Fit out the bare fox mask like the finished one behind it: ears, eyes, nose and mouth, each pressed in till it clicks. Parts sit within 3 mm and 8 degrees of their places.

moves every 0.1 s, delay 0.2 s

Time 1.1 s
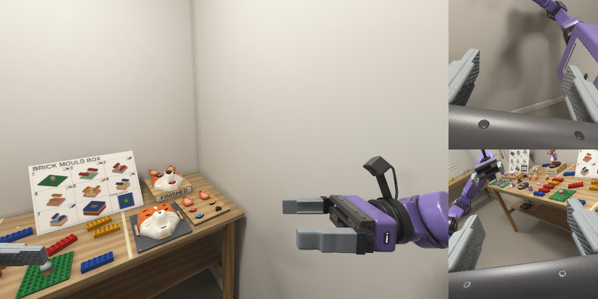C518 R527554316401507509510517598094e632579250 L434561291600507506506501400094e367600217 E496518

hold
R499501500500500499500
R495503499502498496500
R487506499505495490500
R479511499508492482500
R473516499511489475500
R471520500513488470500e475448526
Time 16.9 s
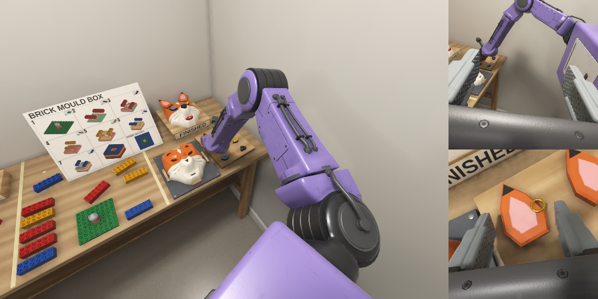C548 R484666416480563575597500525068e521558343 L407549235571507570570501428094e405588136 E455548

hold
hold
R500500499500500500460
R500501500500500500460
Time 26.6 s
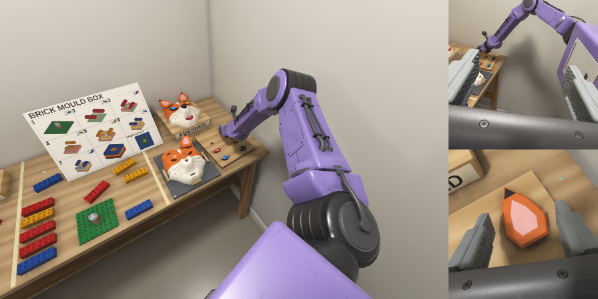C548 R504664431481563575597499525070e538562347 L407549235571507570570501428094e405588136 E455548

R500506500
hold
R500501500
hold
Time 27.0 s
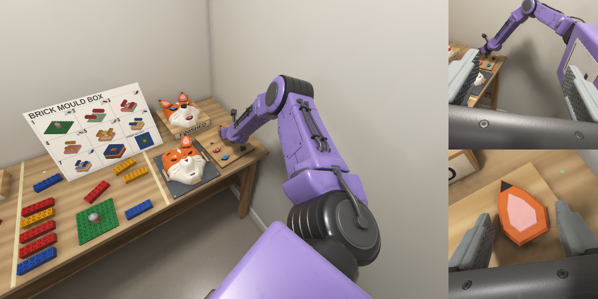C548 R504668431481563575597499526070e538565347 L407549235571507570570501428094e405588136 E455548

R500500500500500500460
R500500500500500500460
R500500500500500500460
R500500500500500500490
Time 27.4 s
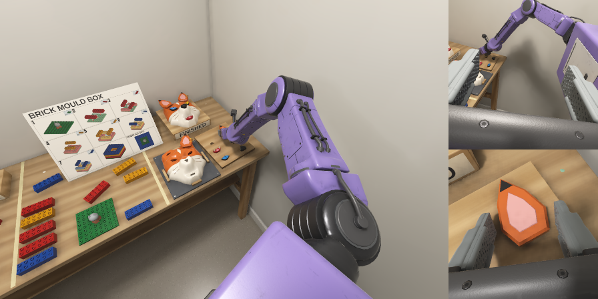C548 R504669431480563575597500526054e538565347 L407549235571507570570501428094e405588136 E455548

R500500500500500500490
R500500500500500500490
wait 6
R500494500
R499486499
R492474496500498500500e499477496
R482466490500496500500e494470494
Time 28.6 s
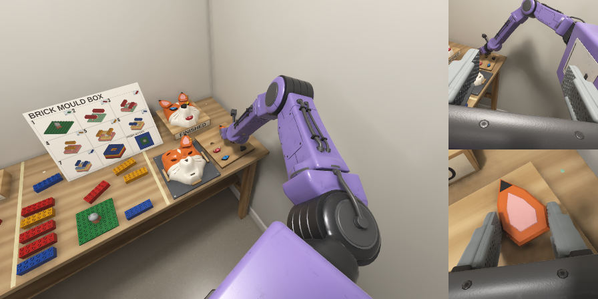C549 R504668431480563575597499526053e538565347 L407549235571507570570501428094e405588136 E455548

R466466482500495500500e484467491
R452470475500494500500e474469489
R442477470500494500500e465475488
R437481468500494500500e460478486
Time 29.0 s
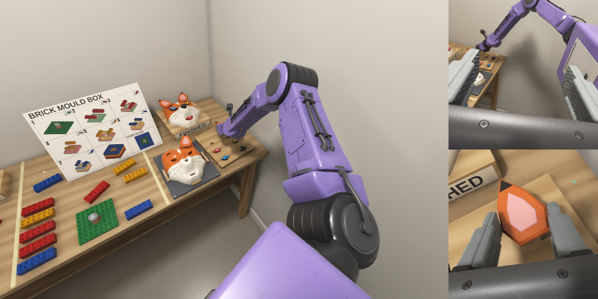C548 R497658428477563574596500530053e537557345 L407549236571507570570501428094e405588136 E455548

R436486466500494500500e457483484
R436488465499495500500
R435491465499495500500
R435492465500494500500
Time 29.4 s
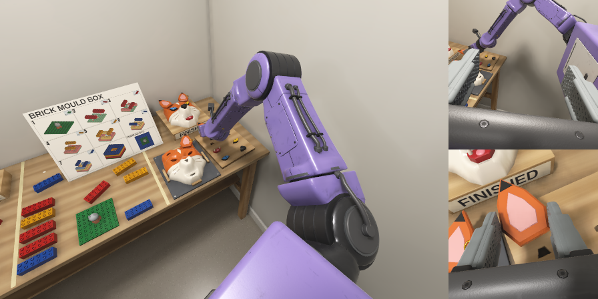C548 R477652417472563573593500536053e525549341 L407549236571507570570501428094e405588136 E455548

R434494465500494500500e455497477
R435496465500494500500
R436499466500494500500
R441501468500493500500
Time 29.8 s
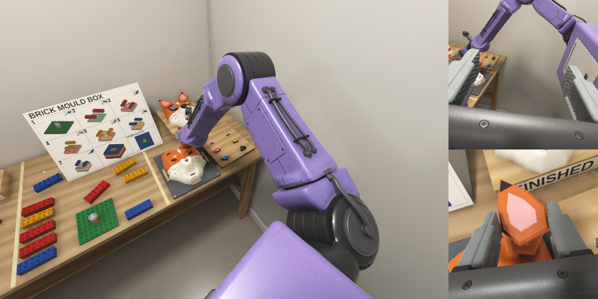C548 R455649406468563571591500542053e510546335 L407549236571507570570501428094e405588136 E455548

R452504474500493500500
R466506481500494500500e482509490
R481505490e489507494
R491503495500498501500e494504497
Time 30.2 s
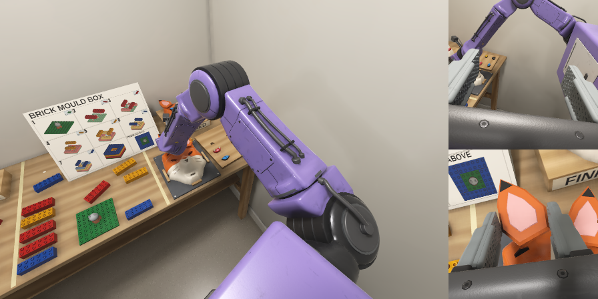C548 R437650397463563568588499548053e498548328 L407549236571507570570501428094e405588136 E455548

Re500501500
hold
hold
hold
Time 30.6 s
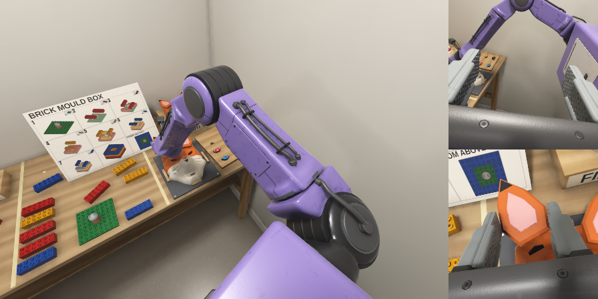C548 R433651395461563567586500550053e495550326 L407549235571507570570501428094e405588136 E455548

R504505496500501500500
R507512491
R507518490
R505520493500501500500
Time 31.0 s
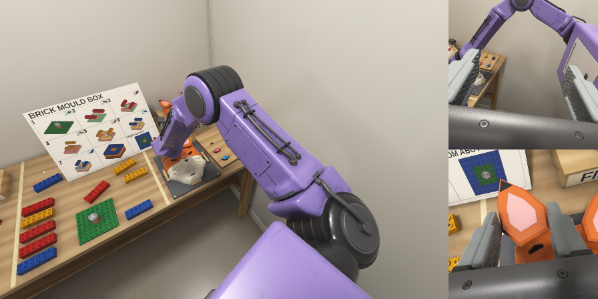C548 R434651394461563567587500550053e496550326 L407549235571507570570501428094e405588136 E455548

R503517496
R502514498
R501511499
R501511500
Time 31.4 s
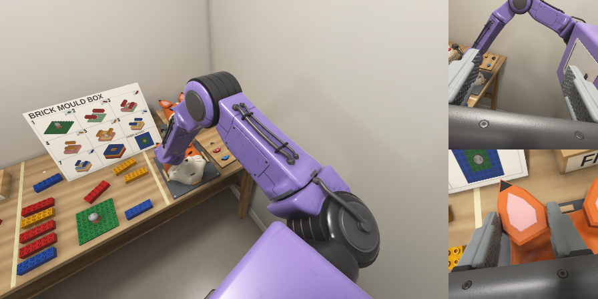C548 R435657392462563568587500549053e495553328 L407549235571507570570501428094e405588136 E455548

R500513500
R500515500
R500519499e495515501
R500524500
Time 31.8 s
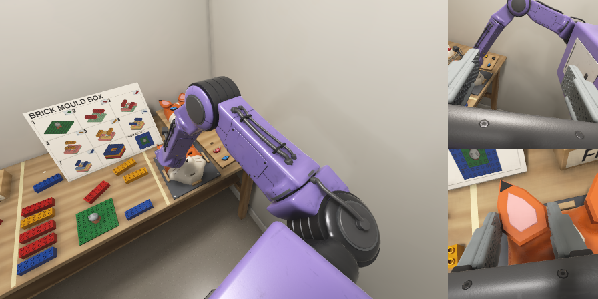C548 R435660392462562568587500549053e495556329 L407549236571507570570501428094e405588136 E455548

hold
hold
R500518500
R500513500
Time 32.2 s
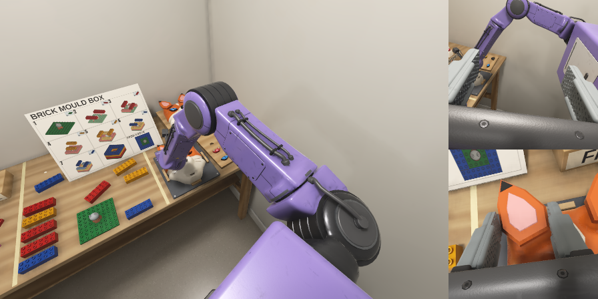C548 R434661394461560570587499549054e493559331 L407549236571507570570502429094e404589138 E455548

R500507500
R500503500
R500500500
R500498500
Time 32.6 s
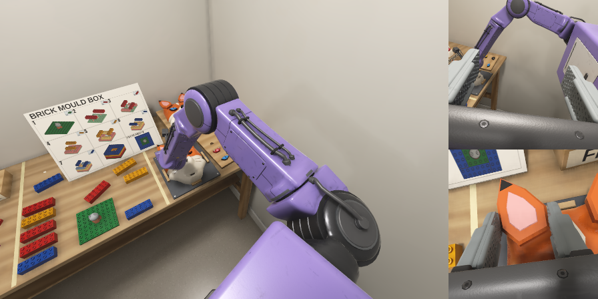C548 R435661392461561569587499549053e494558329 L407549236571507570570501428094e405589136 E455548

R500496500
R500494500
hold
hold
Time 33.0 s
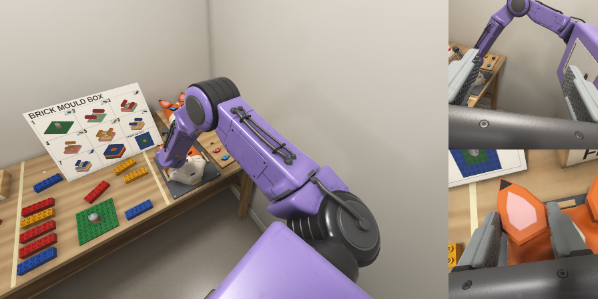C549 R436661391462563567587500549053e495556328 L407549235571507570570501428094e405588135 E455548

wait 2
R500501500
R500502500
R500504500
R500504500
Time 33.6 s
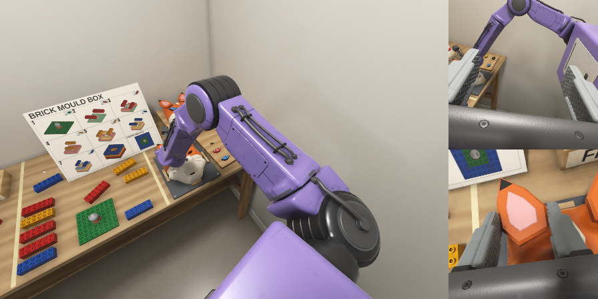C549 R436660391462563567587500549053e495555328 L407549235571507570570501428094e405588135 E455548

hold
R500501500500501500510
hold
hold
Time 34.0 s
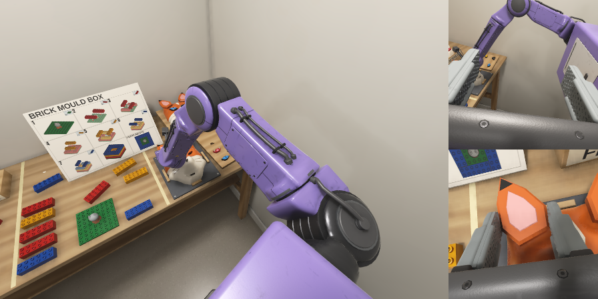C548 R436661391462563568587500549053e495556329 L407549235571507570570501428094e405588135 E455548

R500500500500500500500
R500500500
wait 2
R500493500
R500485500
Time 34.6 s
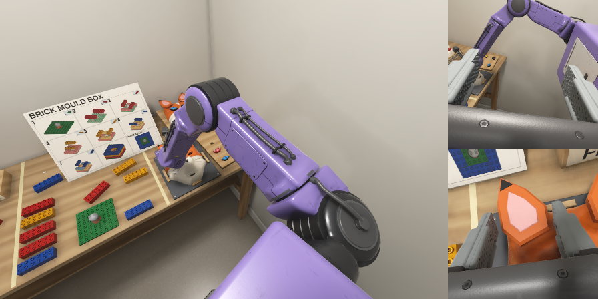C548 R435661392462563568587500549063e495557329 L407549235571507570570501428094e405588136 E455548

R500473500e503477492
R501463500e505469489
R500452500e506462484
R501445500e507458481
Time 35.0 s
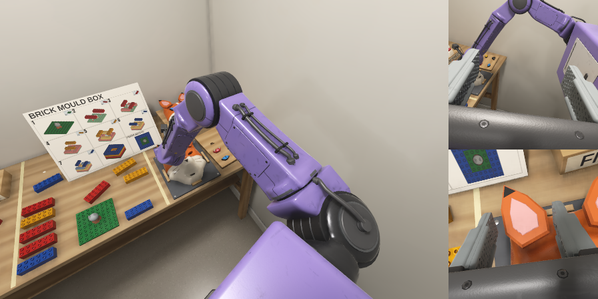C549 R435656391462563568587500549063e495553328 L407549235571507570570501428094e405588135 E455548

R500445500e507460478
R500449500e506464478
R500460500e505473481
R500470500e503481485
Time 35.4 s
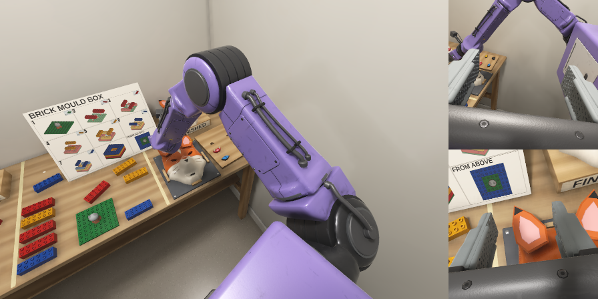C548 R435638392462563568587500549063e498540322 L407549236571507570570501428094e405588136 E455548

R500483500e501490491
Re500495495
hold
hold
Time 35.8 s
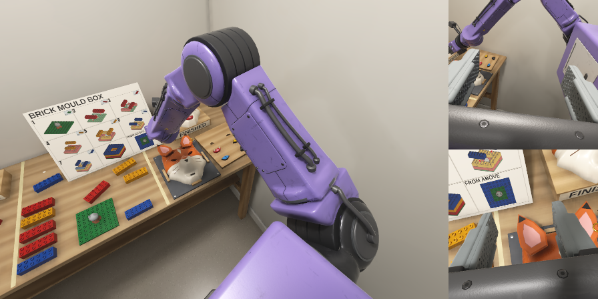C548 R435629392462563568587500549063e499533317 L407549236571507570570501428094e405588136 E455548

hold
R502500501
R508501505499498497500
R519502510498494493500
R535504517497490487500
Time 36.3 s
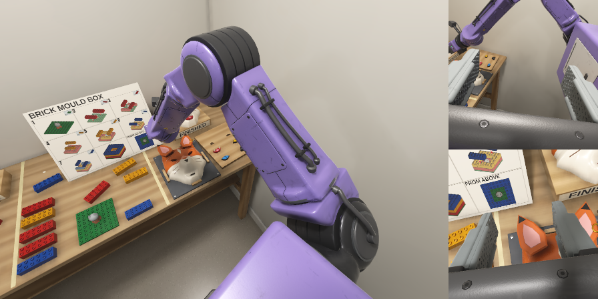C548 R436629392462563568587500549063e499532317 L407549235571507570570501428094e405588136 E455548

R551507521495485483500
R566509522492480481500
R578511517489475480500e542490520
R585512509487470482500e546491519
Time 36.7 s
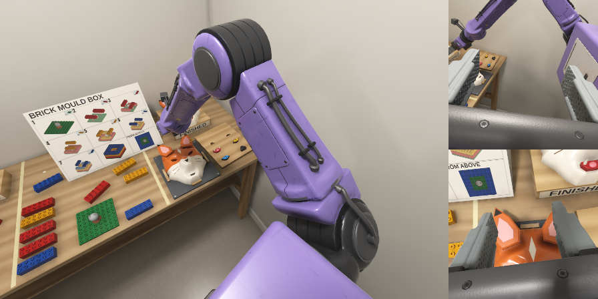C548 R447630397464571561580490559063e503531319 L407549235571507570570501428094e405588136 E455548

R587512499487467487500e547493517
R583511488487466492500e546495515
R575509480488466498500e544497513
R564507476490469502500e539499511
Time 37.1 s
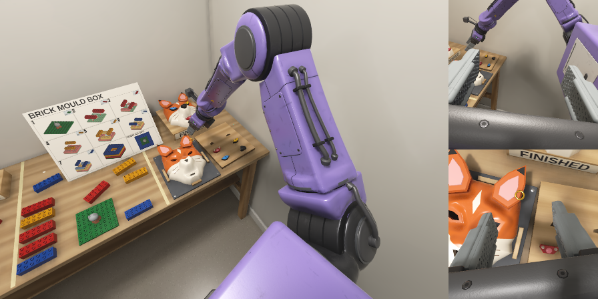C549 R474634399462585537553487584063e517527325 L407549235571507570570501428094e405588135 E455548

R552505475492473504500e533501508
R538503479494479505500e525502506
R523501485496486504500e516502503
R511500492
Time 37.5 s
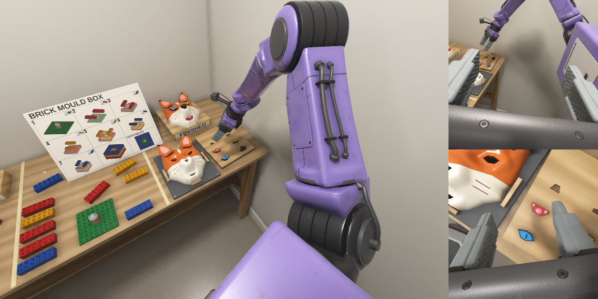C548 R495636392452587513522497598063e531527329 L407549235571507570570501428094e405588136 E455548

hold
R501500499
hold
hold
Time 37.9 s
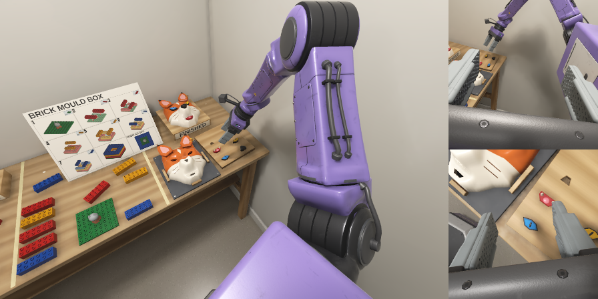C548 R499636389449586507513500599063e536527329 L407549235571507570570501428094e405588136 E455548

R501508500
R501516500500500500496
R501527500
R501536500500500500494
R501541500
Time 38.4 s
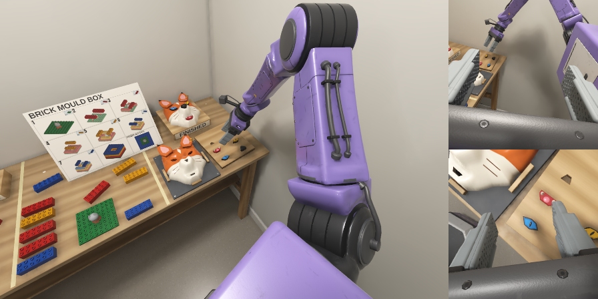C548 R500638389449586506513500599063e536528331 L407549236571507570570501428094e405588136 E455548

R501542500
R501535500
R501527499
R501515500
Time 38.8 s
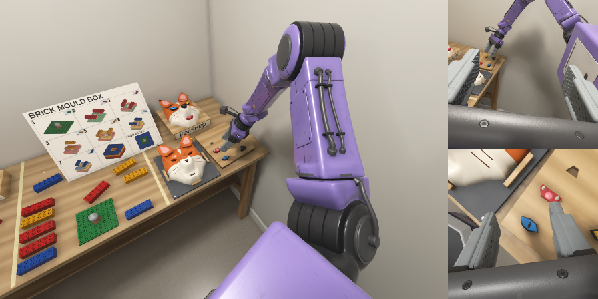C548 R500651389449586506513500599057e537536336 L407549235571507570570501428094e405588136 E455548

R501507499
hold
hold
R500500500
